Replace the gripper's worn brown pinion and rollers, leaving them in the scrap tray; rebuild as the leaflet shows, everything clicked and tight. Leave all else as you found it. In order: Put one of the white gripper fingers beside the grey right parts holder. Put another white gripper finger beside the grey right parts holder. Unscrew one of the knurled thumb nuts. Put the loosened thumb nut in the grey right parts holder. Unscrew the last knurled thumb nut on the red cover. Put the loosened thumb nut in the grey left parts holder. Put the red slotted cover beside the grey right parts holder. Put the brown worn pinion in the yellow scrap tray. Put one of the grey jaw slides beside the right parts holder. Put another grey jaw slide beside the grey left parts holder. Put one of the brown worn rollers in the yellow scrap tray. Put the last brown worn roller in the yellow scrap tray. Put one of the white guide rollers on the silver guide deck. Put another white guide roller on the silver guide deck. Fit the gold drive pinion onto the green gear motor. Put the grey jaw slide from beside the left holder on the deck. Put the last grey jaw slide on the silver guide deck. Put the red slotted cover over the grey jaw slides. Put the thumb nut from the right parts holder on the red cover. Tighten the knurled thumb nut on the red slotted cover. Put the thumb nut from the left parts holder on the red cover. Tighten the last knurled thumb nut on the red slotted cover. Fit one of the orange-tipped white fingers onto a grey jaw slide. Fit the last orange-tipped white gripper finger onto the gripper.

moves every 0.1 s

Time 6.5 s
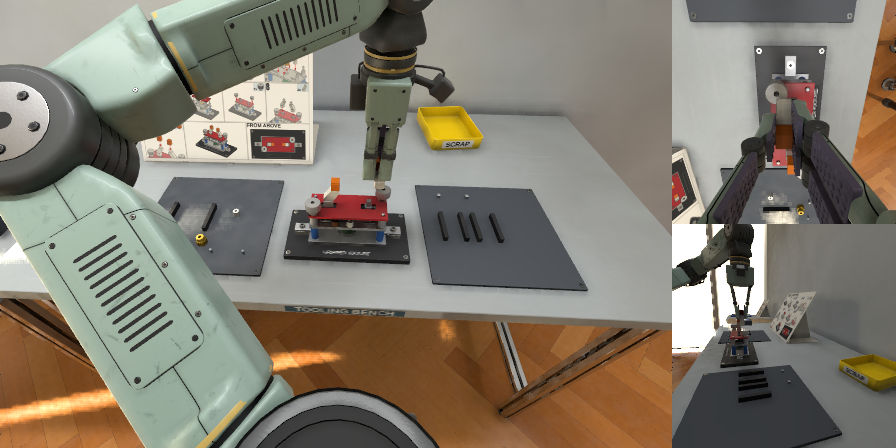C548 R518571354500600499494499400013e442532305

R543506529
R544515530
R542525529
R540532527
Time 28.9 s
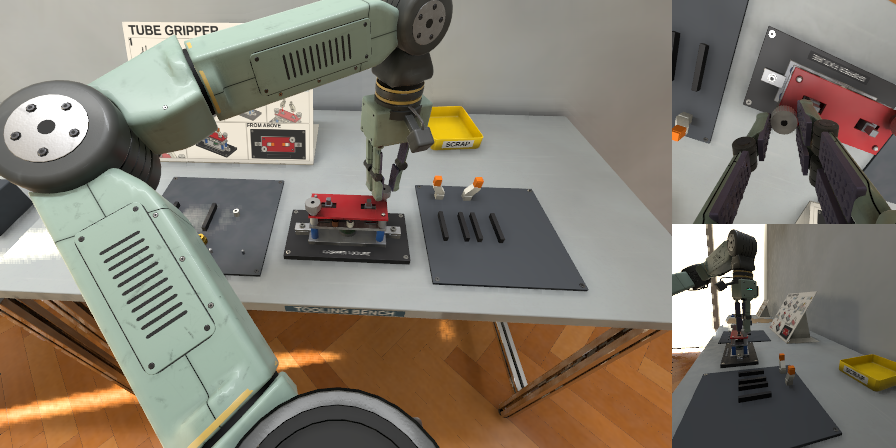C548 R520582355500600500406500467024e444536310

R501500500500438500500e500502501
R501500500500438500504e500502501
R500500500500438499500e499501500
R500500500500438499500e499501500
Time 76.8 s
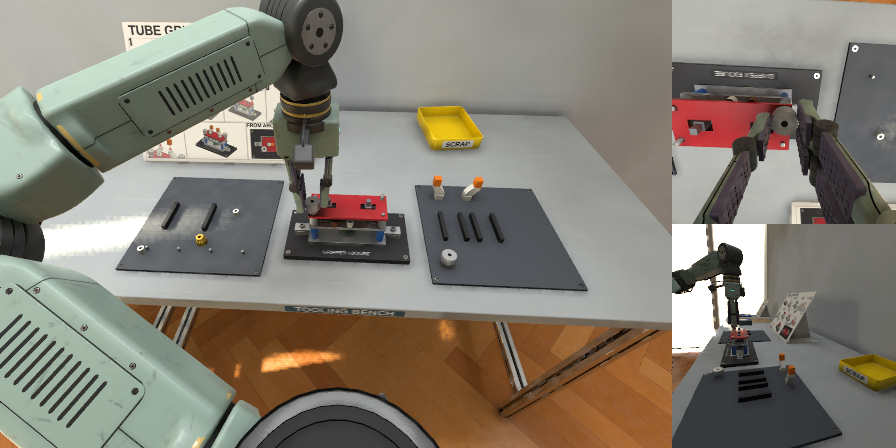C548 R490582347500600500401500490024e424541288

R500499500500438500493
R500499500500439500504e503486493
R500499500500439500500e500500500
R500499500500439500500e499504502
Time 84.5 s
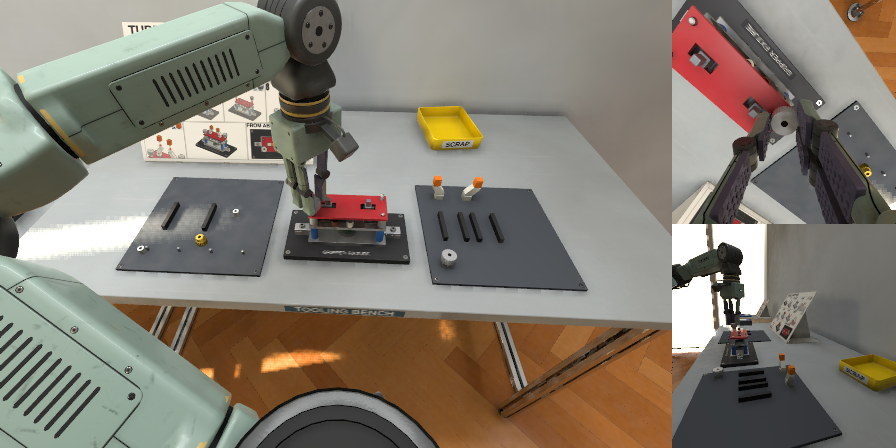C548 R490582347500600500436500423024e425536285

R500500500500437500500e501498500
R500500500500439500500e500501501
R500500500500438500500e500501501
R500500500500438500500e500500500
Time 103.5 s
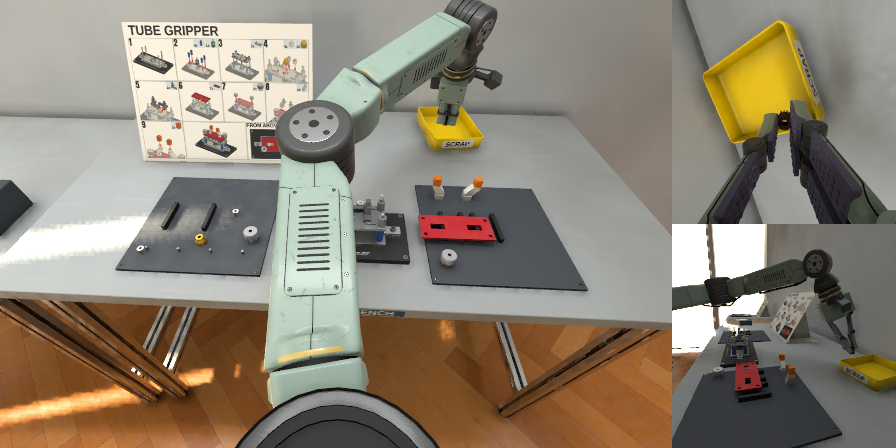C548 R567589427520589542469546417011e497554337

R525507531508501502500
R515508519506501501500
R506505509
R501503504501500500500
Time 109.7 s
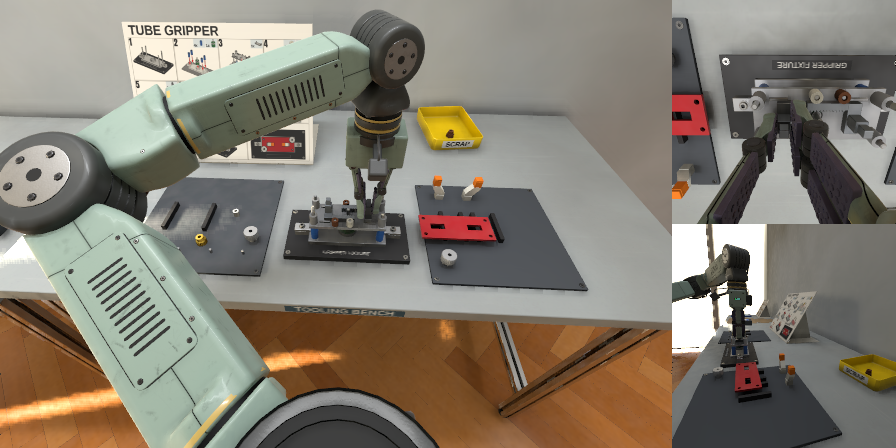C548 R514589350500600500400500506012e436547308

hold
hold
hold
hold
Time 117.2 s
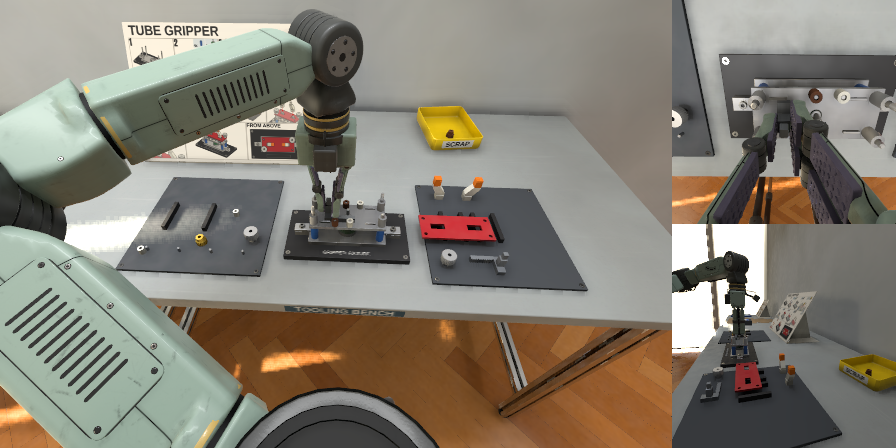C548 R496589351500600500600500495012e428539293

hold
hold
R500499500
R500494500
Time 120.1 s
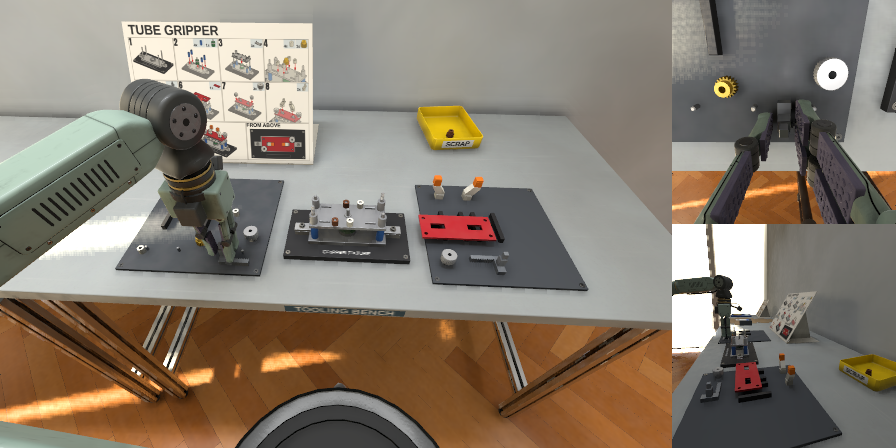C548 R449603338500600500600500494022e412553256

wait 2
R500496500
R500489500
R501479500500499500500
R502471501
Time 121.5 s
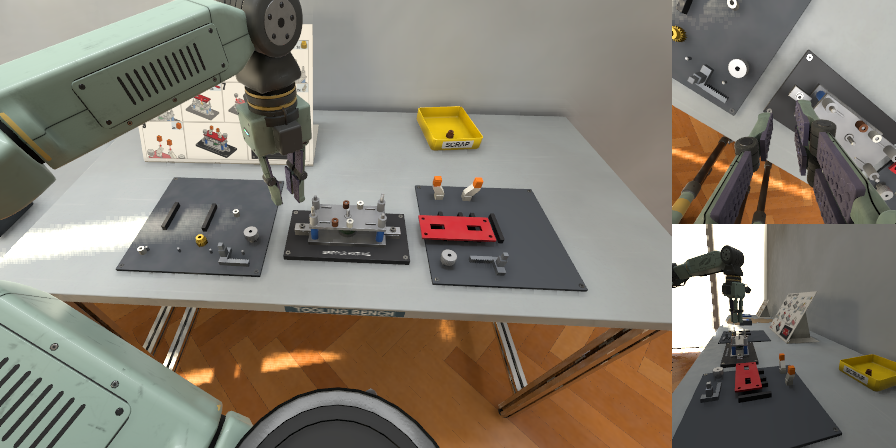C548 R481580350499600500581501559022e425534282

R552503519501468500500e522505545
R547508518501471499500e521508540
R534512513500478499500e516506528
R519513507500487499500e509504515
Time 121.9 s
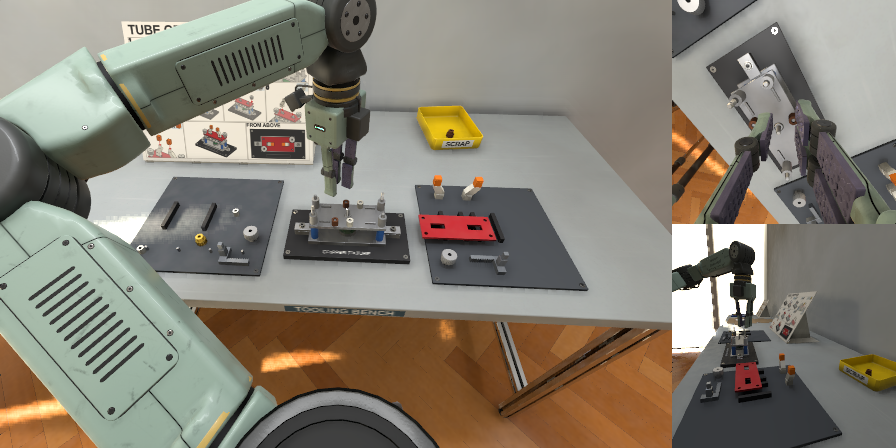C548 R501583357500600499551501586022e434536298

R507510503501494500500
R502505501
R501501500
hold
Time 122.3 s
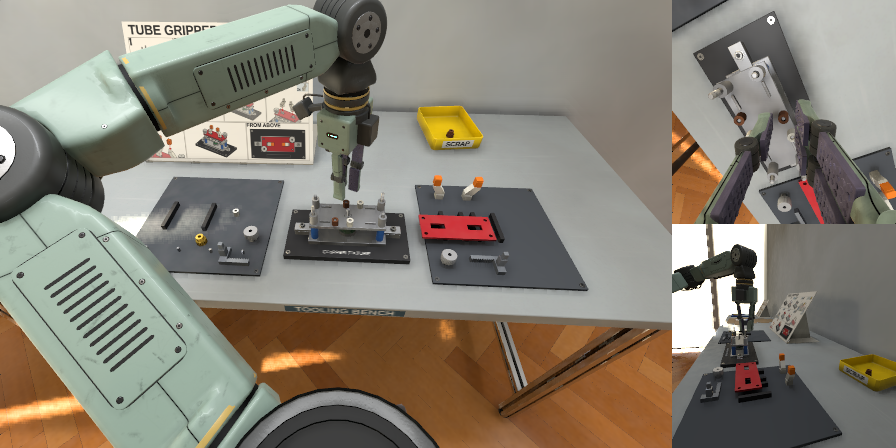C548 R503585358500600500546500589022e435536300

hold
R500506500500501500496
R500513499
R500516499
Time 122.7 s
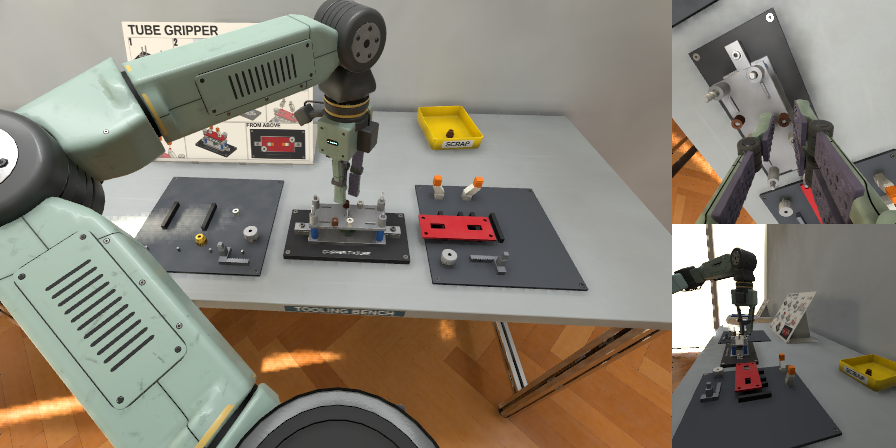C548 R503589357500600500547500588017e434537300

R499515500
R500509500
R500504500
hold
hold
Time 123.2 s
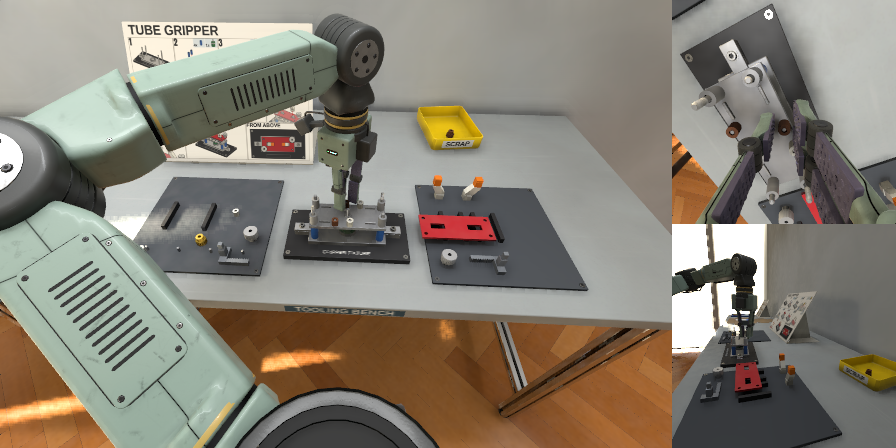C548 R503592357500600500547500588017e433539300

R500500500500500500492
hold
hold
hold
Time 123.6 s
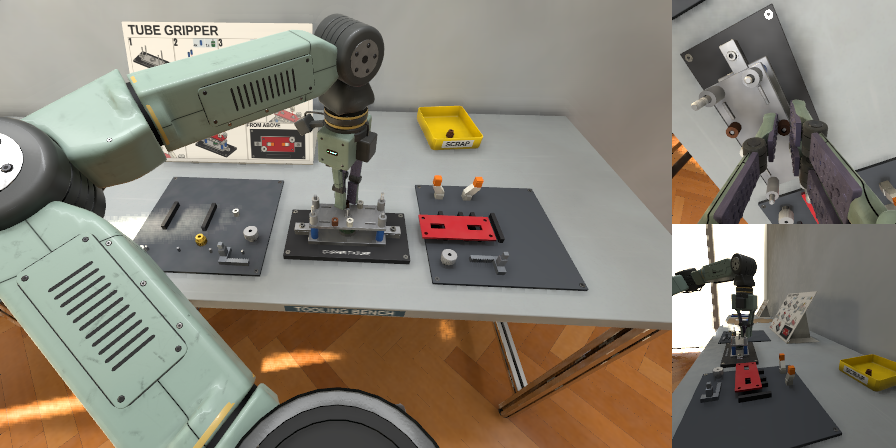C548 R503592357500600500547500588011e433539300

R500499500
R500494500500500500497
R501488501
R506484506501502499500
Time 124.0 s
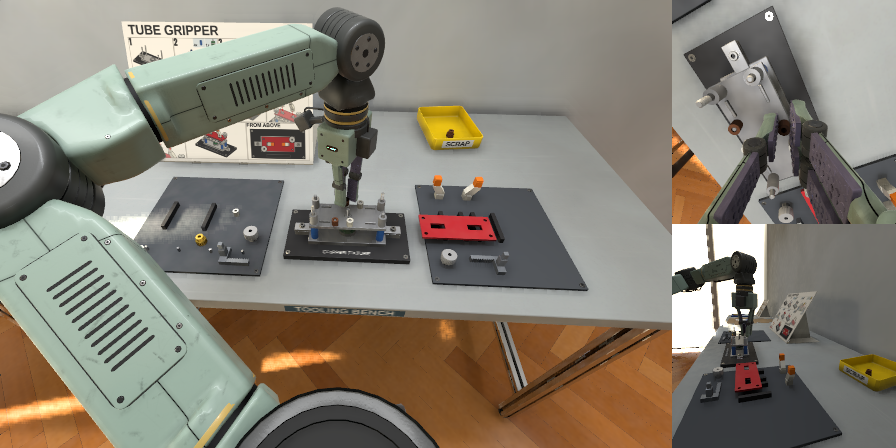C548 R503590357500600500547500588011e434538300

R513484513502504499500
R525491525504508499500
R535499535506511498500
R541504542508513498500
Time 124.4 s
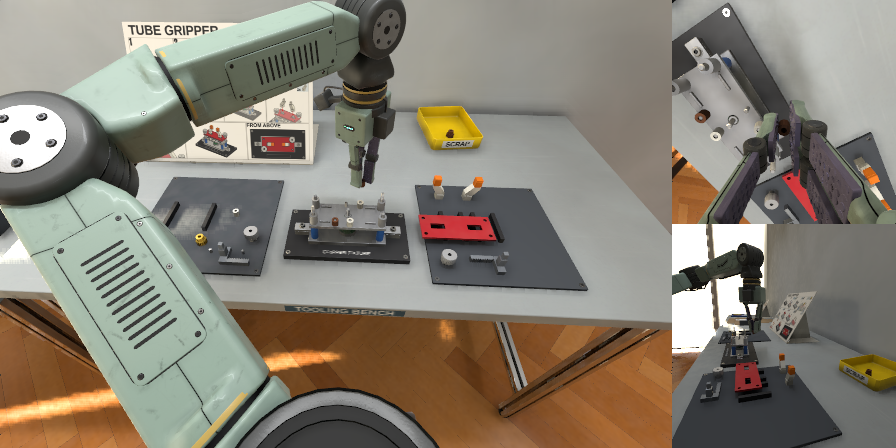C547 R510585365501600504554496584010e441537308

R542504544509513498500
R543504543509513498500
R544504543509513499500
R544504544509513499500
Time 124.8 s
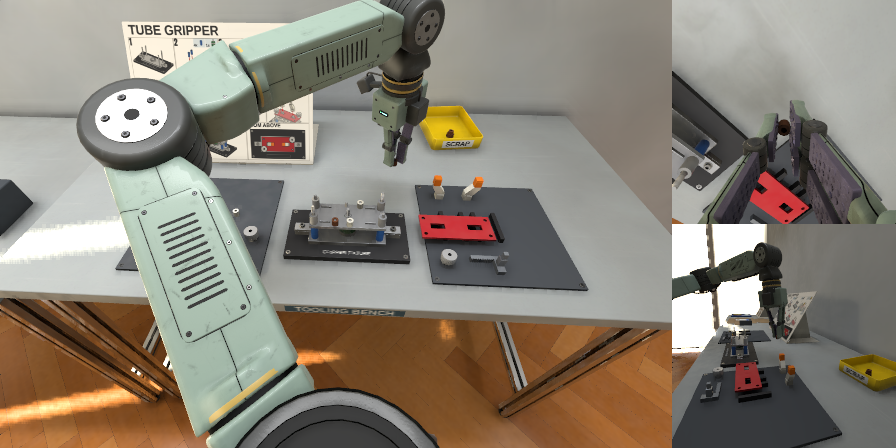C548 R528587383506599514568486572010e456540321

R543504544509513499500
R543504544510513500500
R543505544511513500500
R543505544510513500500
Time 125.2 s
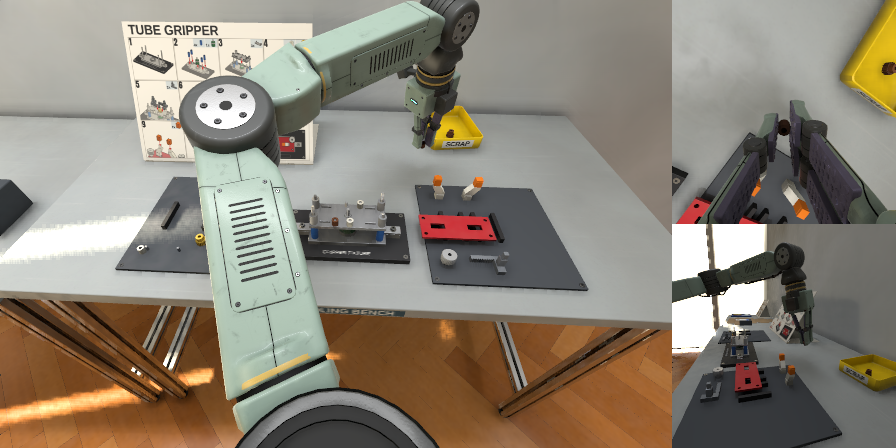C548 R548589403510596525582478553010e473544330

R543504544510513501500
R543504544511513501500
R543504543511512501500
R540504541510511502500
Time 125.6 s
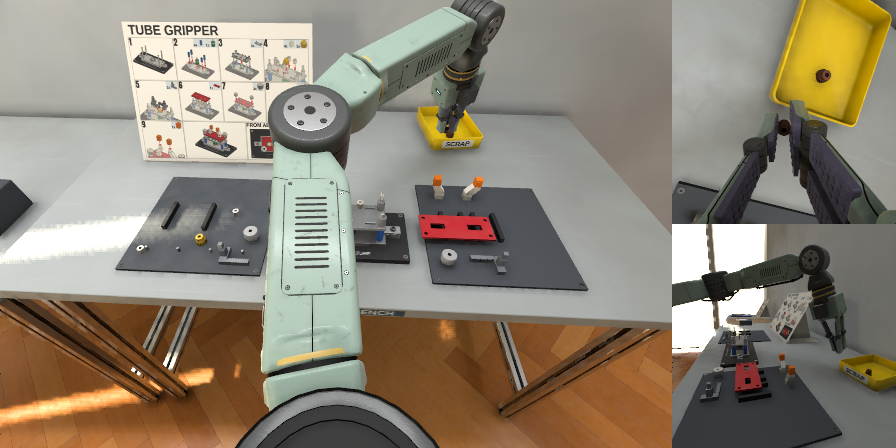C548 R566590421514593535590473534010e495549335

R536504536509510502500
R526505527508507501500
R516506517506505500500
R506504509
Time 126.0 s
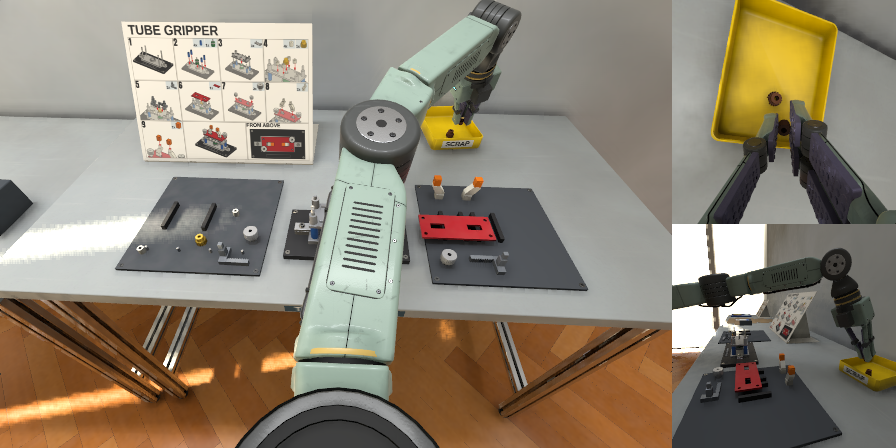C548 R577592431516590541594473523010e513553336

hold
hold
hold
R499507500
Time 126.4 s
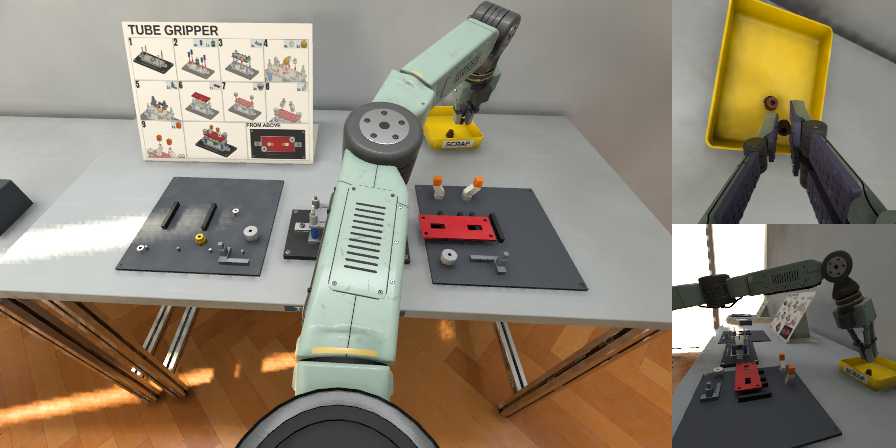C548 R578593433517589543594472521010e513553336

R499514499
R499521499
R499523499
R499520500
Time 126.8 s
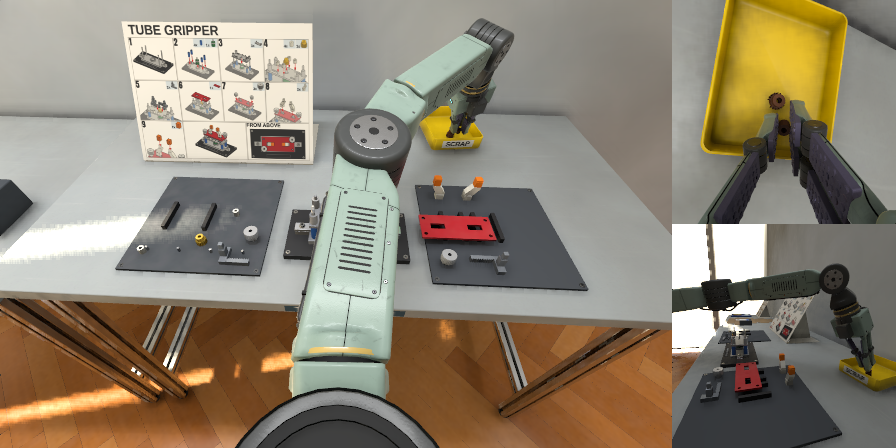C548 R577600432517589543594472521010e510557337

R499515500
R500508500
hold
hold
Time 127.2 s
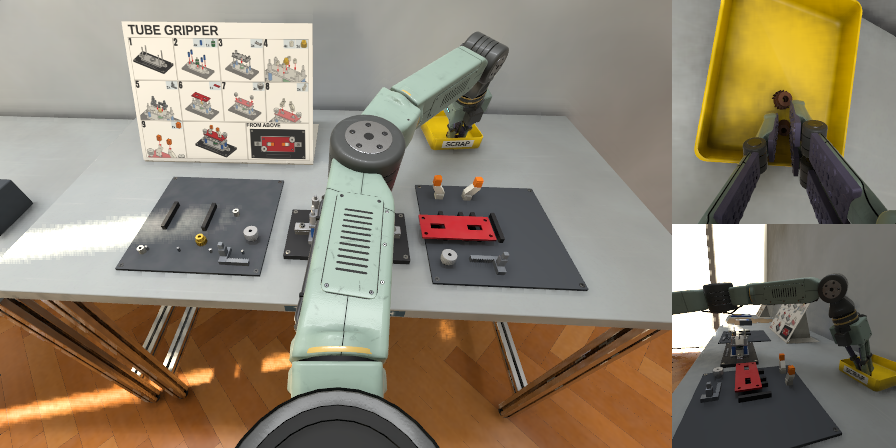C548 R577604432517589543594472521010e509558337

hold
R500500500500500500513
hold
hold
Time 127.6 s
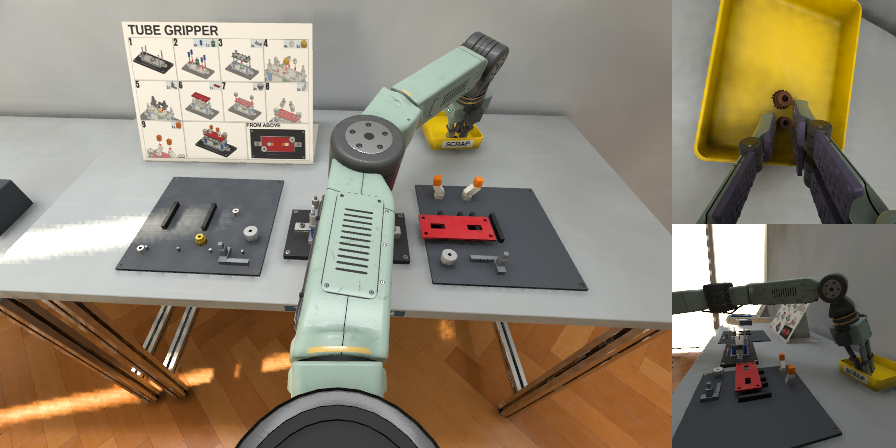C548 R577604432517589543594472521020e509558337

hold
R500498500
R500491500
R500482500
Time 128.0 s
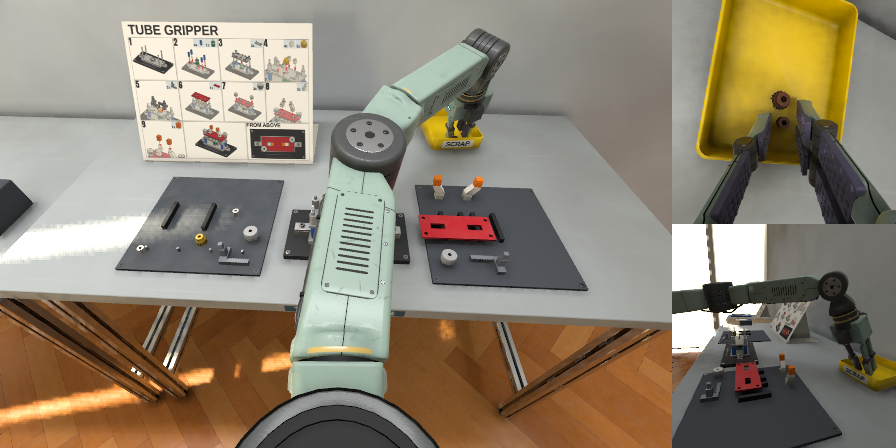C548 R577603432517589543594472521024e509558337

R499471498
R495466495499498500500
R481471480496495499500
R467482465493491499500
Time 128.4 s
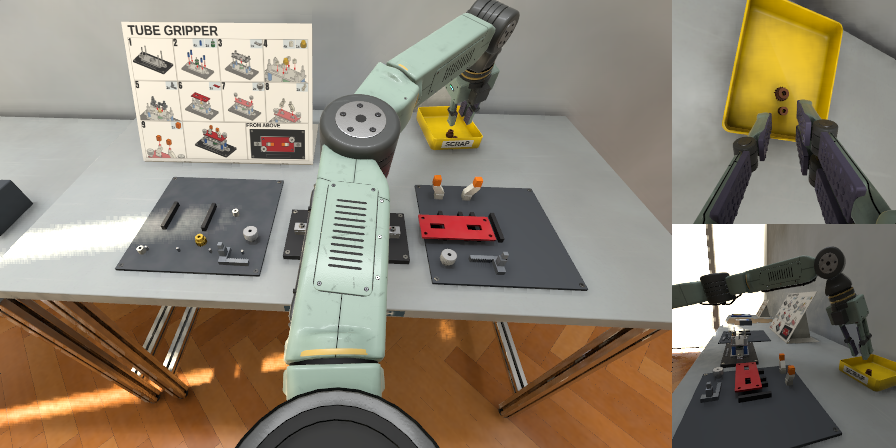C548 R572590427516590541592472526024e506551336

R457489456491489498500
R456493453490489498500
R455495452490488499500
R455495451490488499500e448491485
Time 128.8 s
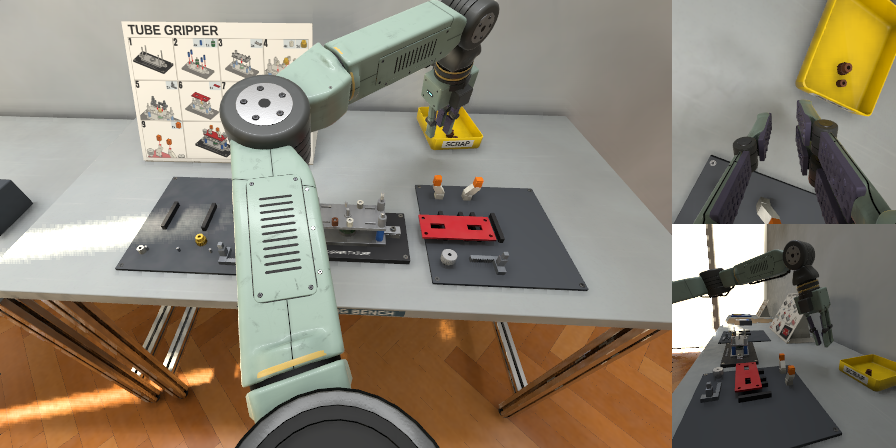C548 R554587407512594532586474544024e480544332

R457495452490488499500
R456495453490488499500
R455494451490488500500
R455494451490487500500
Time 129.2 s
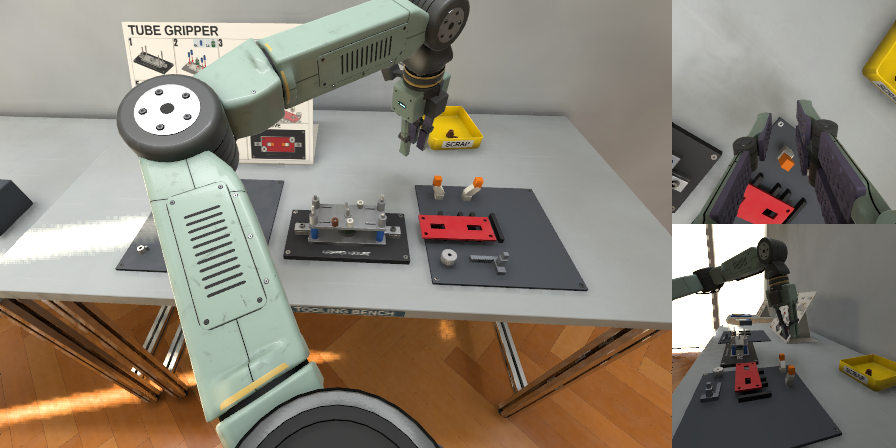C548 R536584388508597523576479561024e460541323

R457495452490487500500e462503478
R456495452490487501500e461509477
R456495453491488501500e464505474
R456494452491488502500
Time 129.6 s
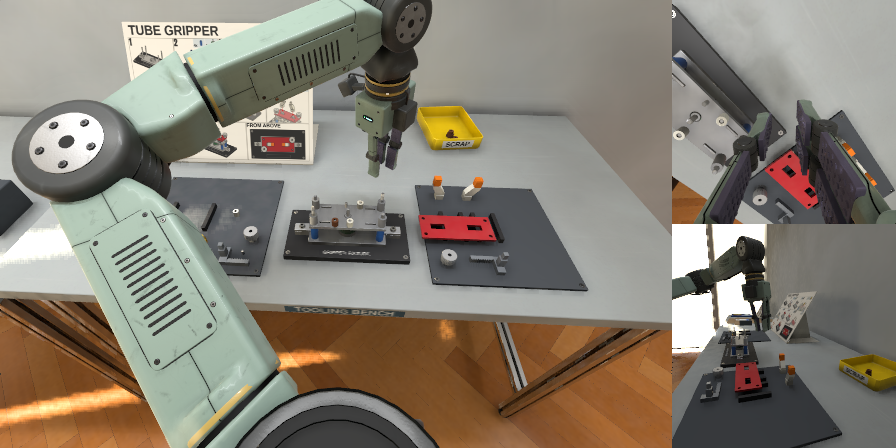C548 R517582368505599513564487576024e443542312

R456494453491487502500
R456495453491487502500
R461500457492489502500
R469506465493491502500
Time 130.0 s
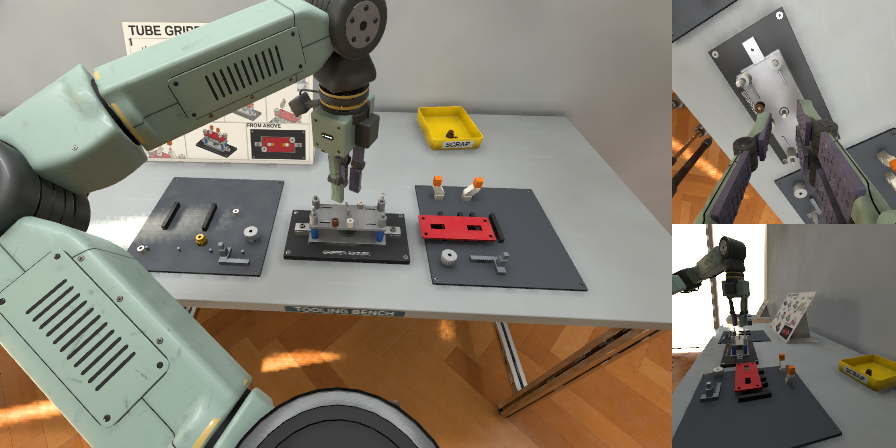C548 R501581350501600503550497586024e431540297

R481513480495494501500
R493515493
R499511499
hold
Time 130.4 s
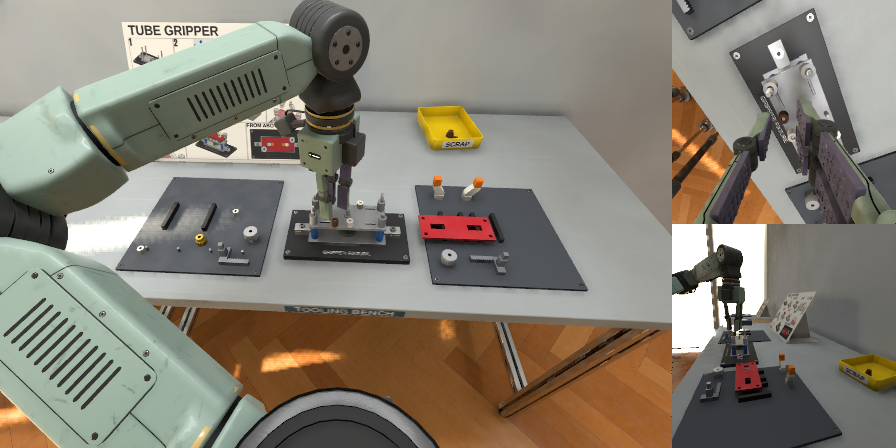C548 R497586346500600500547500588024e427542292

hold
hold
R500504500500500500493
R500508500
R500511500
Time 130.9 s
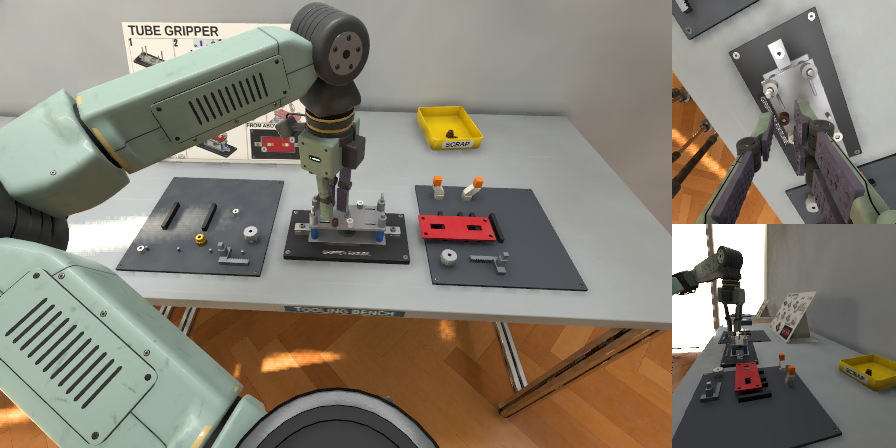C548 R497587346500600500547500588016e426542292

R500512500e498510503
R500512500e498509502
R500509500
R500505500
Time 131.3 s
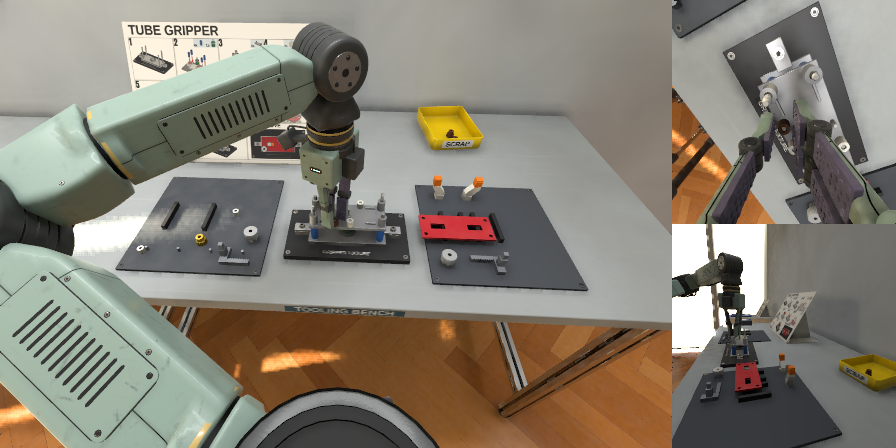C548 R498591346500600500547500588017e426545293

hold
hold
hold
R500500500500501500493
hold
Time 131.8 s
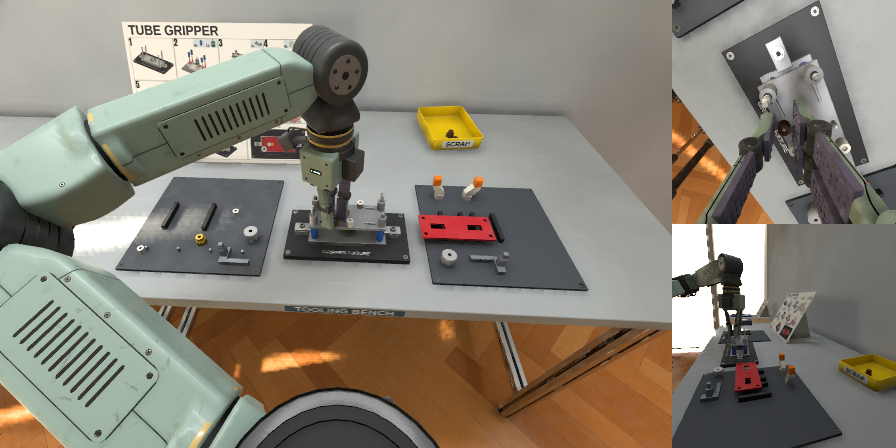C548 R498592346500600500548500588015e426545293

hold
hold
R500496500500500500497
R500491500
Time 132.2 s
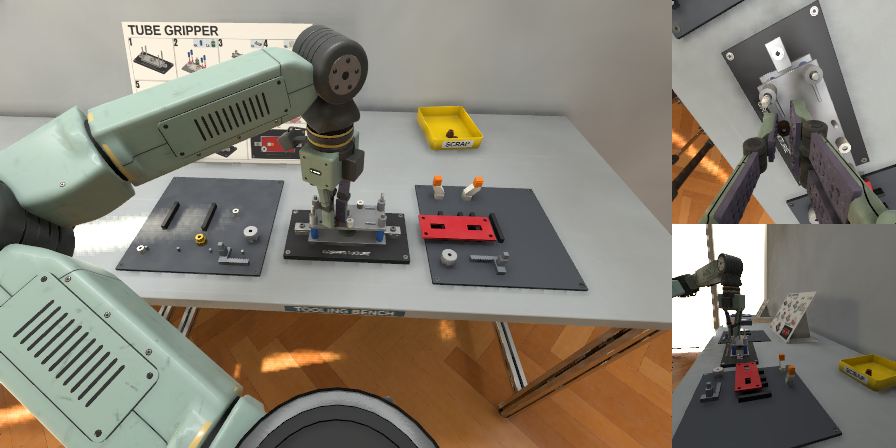C548 R498592346500600500548500588011e426545293

R500483500
R500474500
R507474509501499500500
R519482524503498499500
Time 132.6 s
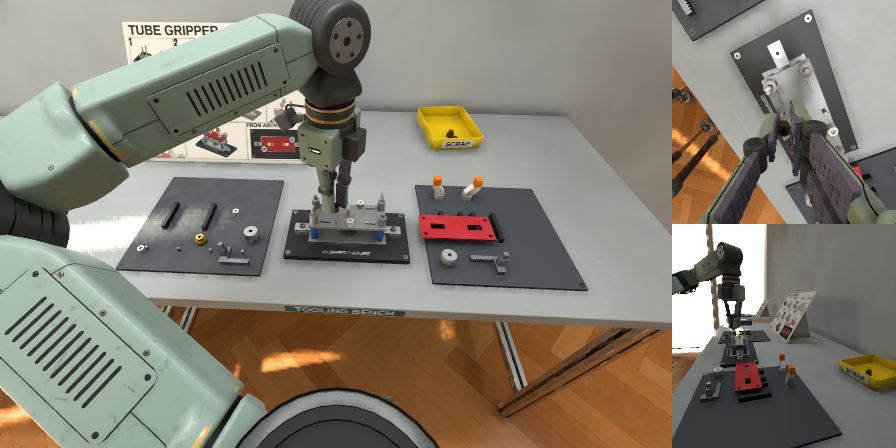C548 R498584346500600501548499588010e428541293

R530493537505498498500
R536502545506497497500
R537505547507497497500e528502534
R538506548508497497500e530505534
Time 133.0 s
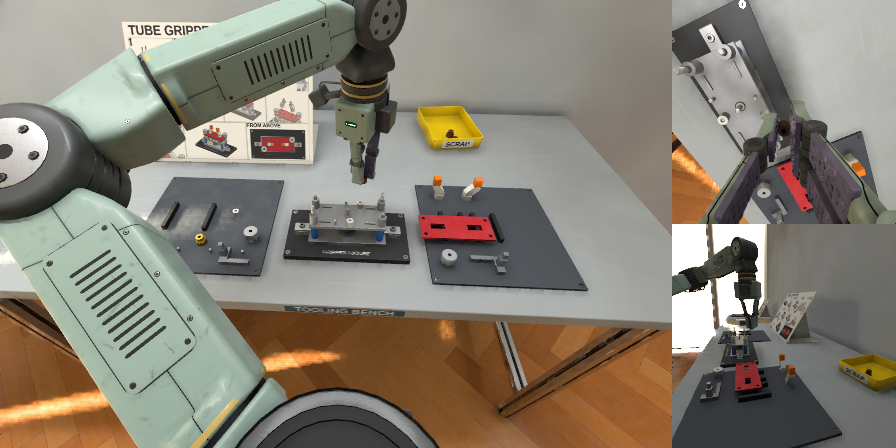C548 R510581362503600507544492589010e439539307

R538507547508497497500
R538507547508497497500
R538507548508497497500
R538507549508497496500
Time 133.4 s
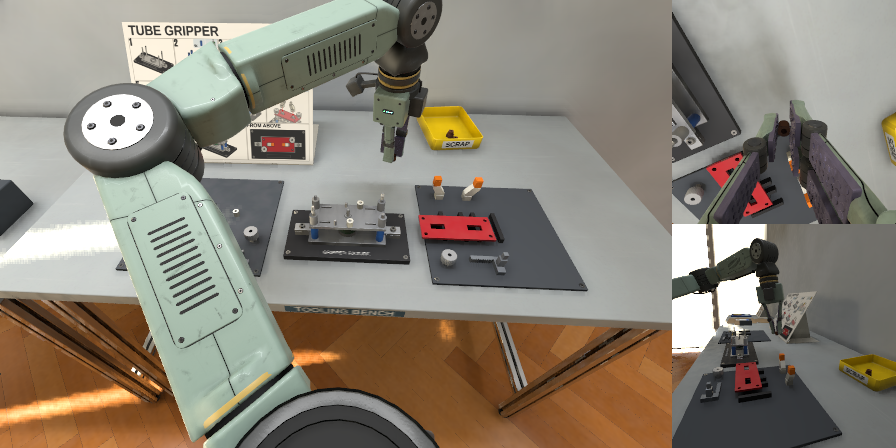C548 R526584382507598517540482590010e453541319

R538507548508497496500
R538507548508497496500
R538507548508497496500
R539507549508497496500
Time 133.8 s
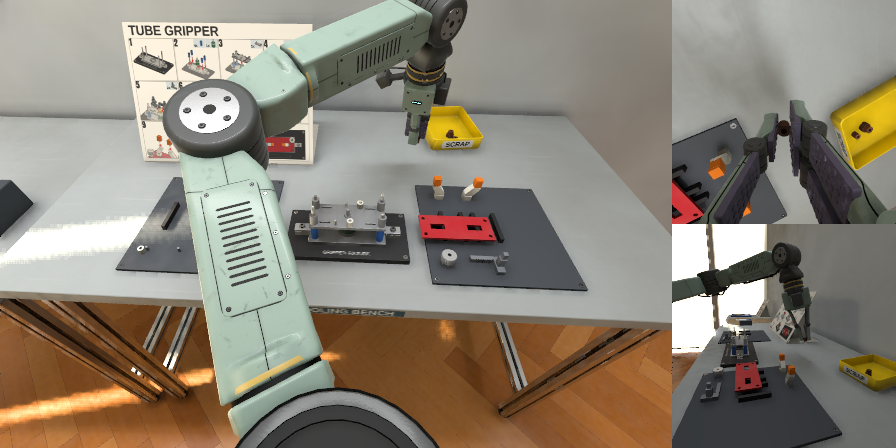C548 R542587401511596526535472589010e470544329

R539507549508497496500
R538507548508497497500
R536507546508498497500
R534506543508498496500
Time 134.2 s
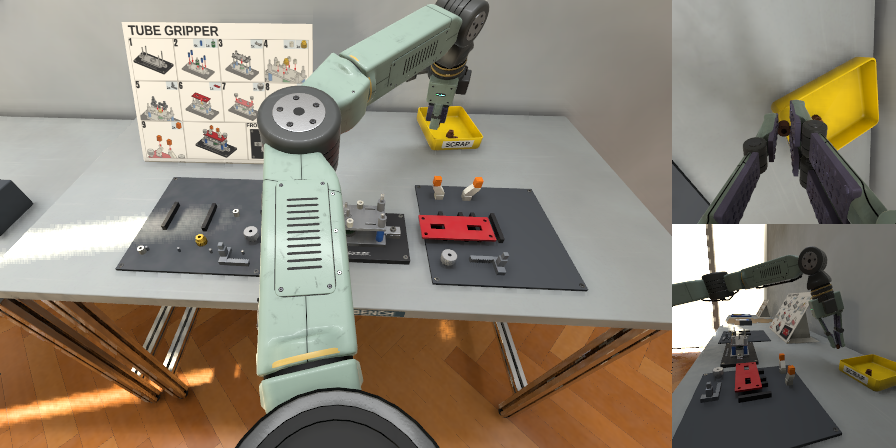C548 R560589424514592536530461587010e492549335

R527507535507498497500
R518508524505498498500
R510507514
hold
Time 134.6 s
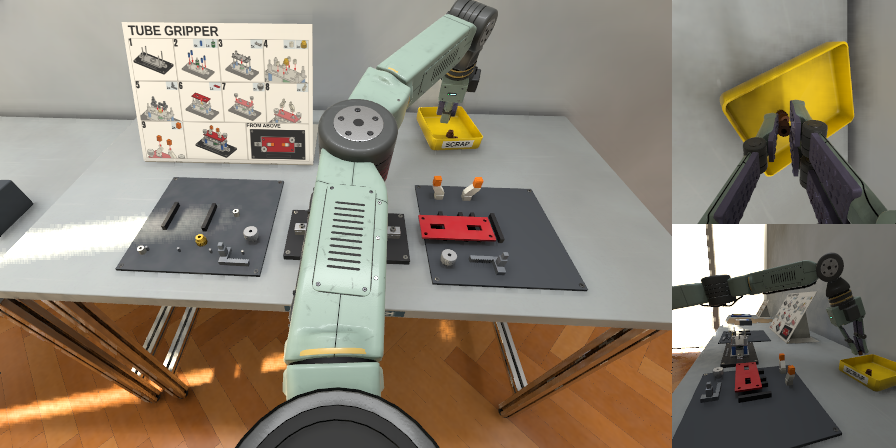C548 R568592434516589541527455586010e506553336

R500501502502500500500
hold
hold
hold
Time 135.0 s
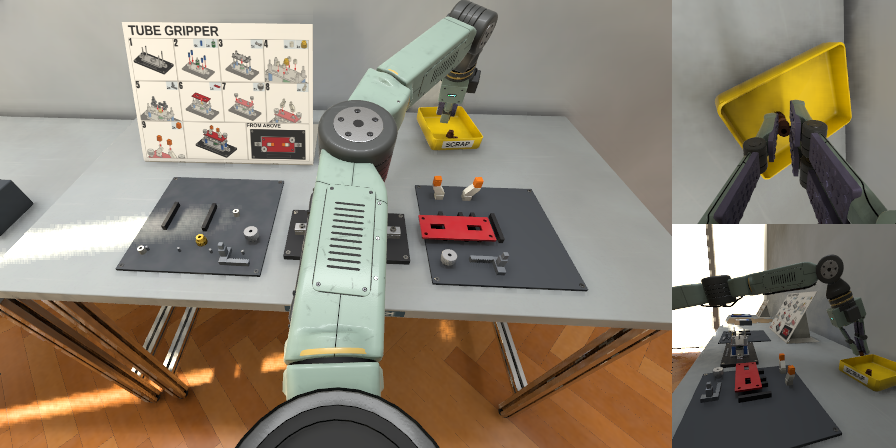C548 R568593435516589543526454585010e506553336

R501506500
R502514501
R501521502
R501523501
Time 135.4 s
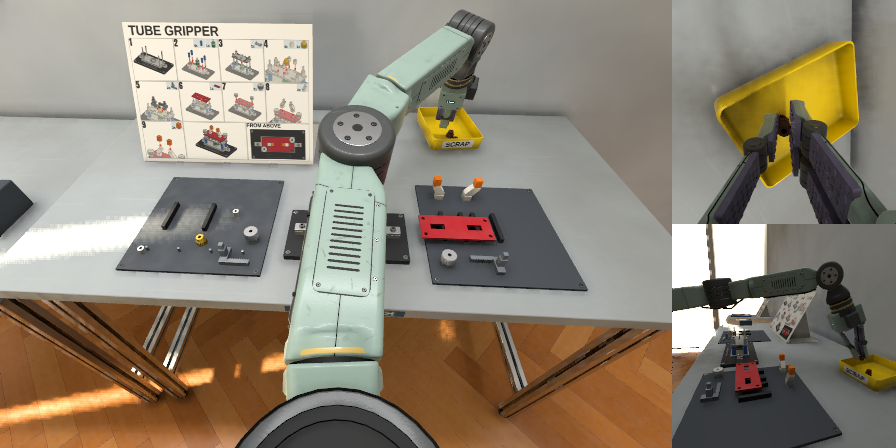C548 R569598435516589543526454585010e505556337

R500519500
R500515500
R500508500
hold
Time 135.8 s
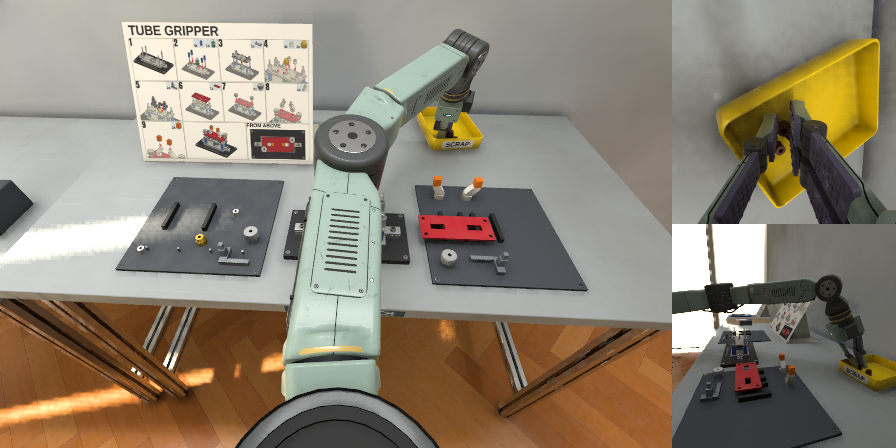C548 R569604435516589543526454585010e504558338

hold
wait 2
R499500500500500500513
hold
R500500500
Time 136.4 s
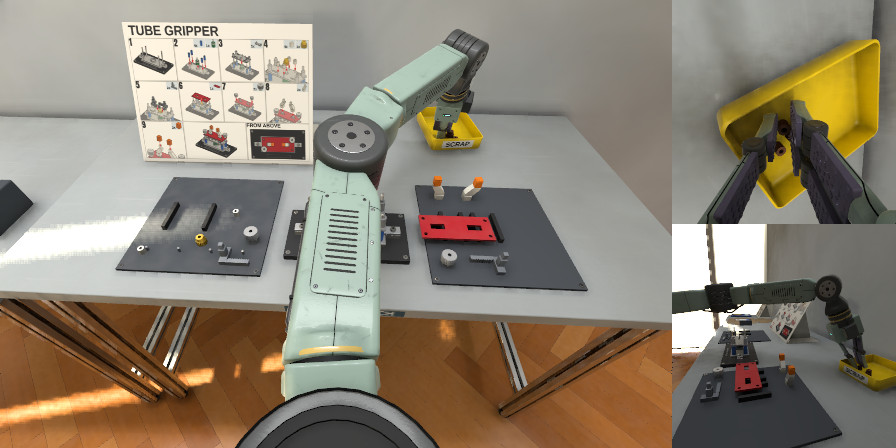C548 R569604435516589543526454585014e503558338

hold
hold
hold
R500496500
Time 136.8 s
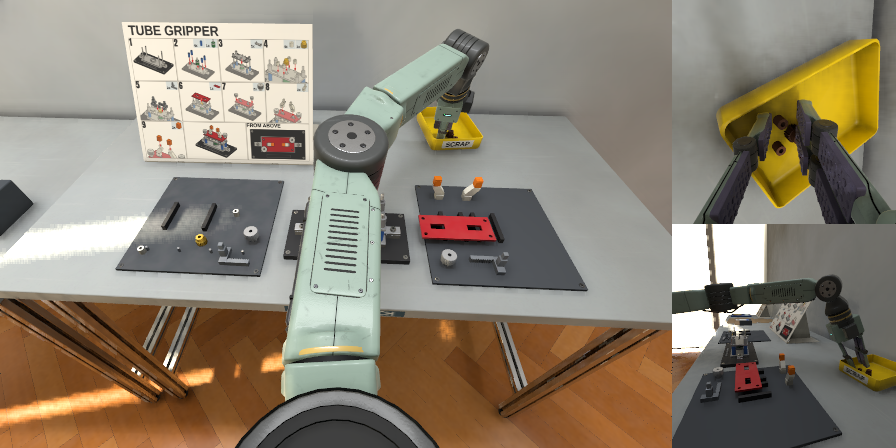C548 R569604435516589543526454585024e504558338

R500488500
R500478500
R499469499
R489471493499503502500
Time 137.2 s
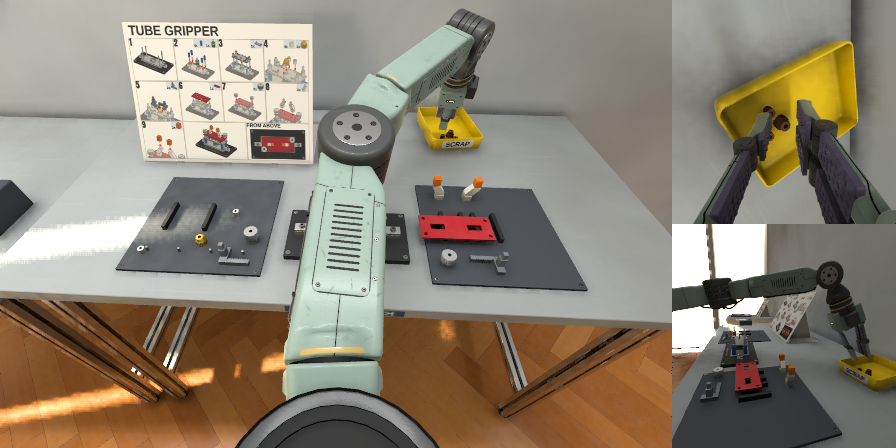C548 R569596435516589543526454585024e505555337

R471480483498507504500
R455492475497511506500
R448499471496513507500
R447502469496514508500
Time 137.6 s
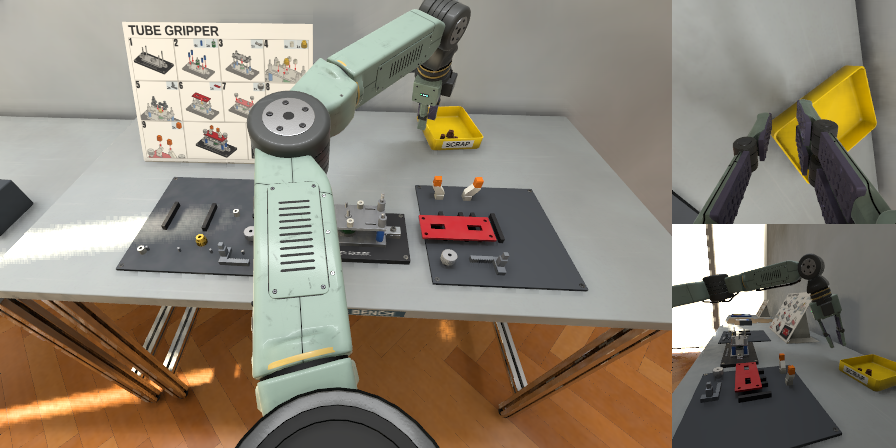C548 R550591425515591538544460581024e486550335

R447503469496514508500
R445504468495514508500
R446504468494514507500
R446505468494514507500
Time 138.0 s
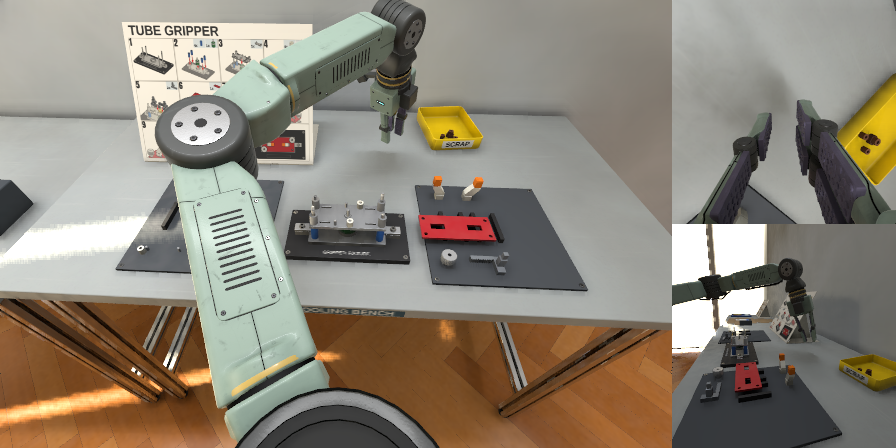C548 R528592412511595530563470572024e464548328

R447504469495514506500e457503478
R446504468495514506500
R447504469494514506500
R446504468494515506500
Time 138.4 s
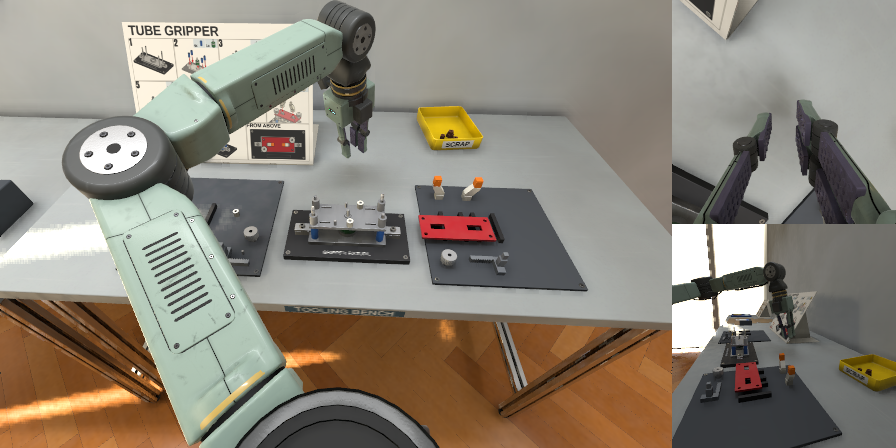C548 R508593400509597523576479561024e446548317

R447503469494515505500
R445504468494515505500
R447504469494514505500
R446504468494514505500
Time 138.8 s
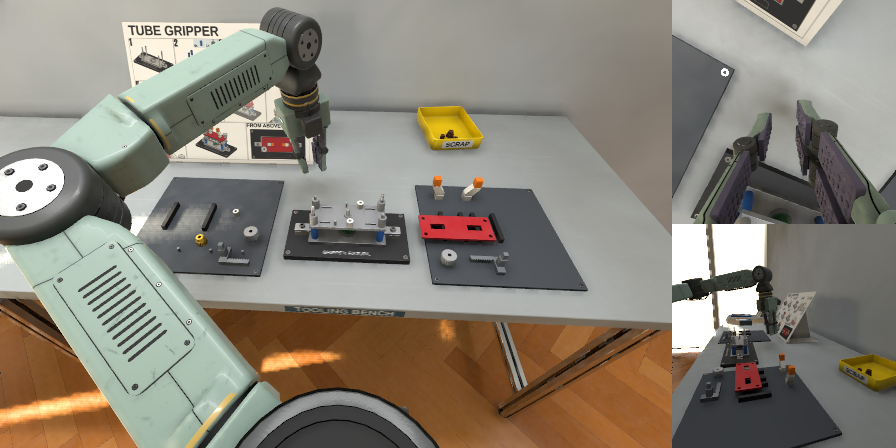C548 R484594386505599514590489542024e433549305

R446503468494515504500
R446503468494515504500
R447504469494515503500
R450504470494514503500
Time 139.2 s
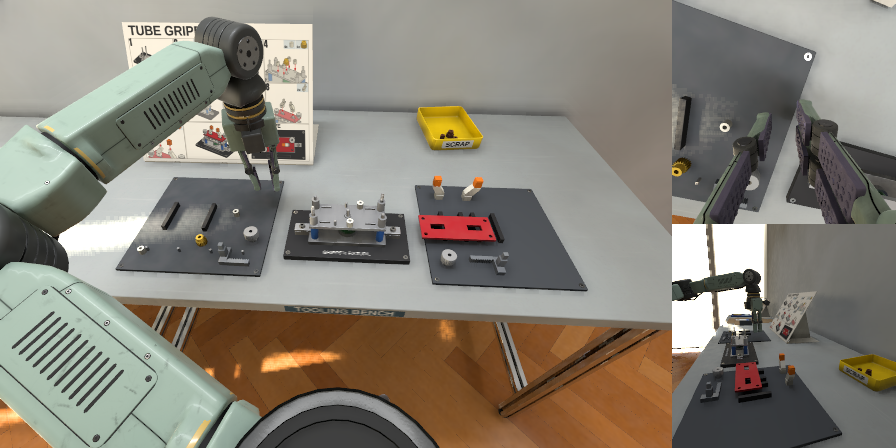C548 R462596373502600506597496523024e423550291

R453504472495513503500e485507473
R463506478496510502500
R478510487497506501500
R490510494498503501500
